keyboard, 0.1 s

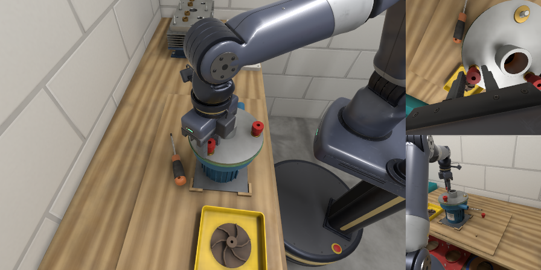R 13 382 272, -1 100 0, 65 0 76, 35. Base. Camera 596, 0 78 62, 100 0 0

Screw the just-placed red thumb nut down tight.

> x35
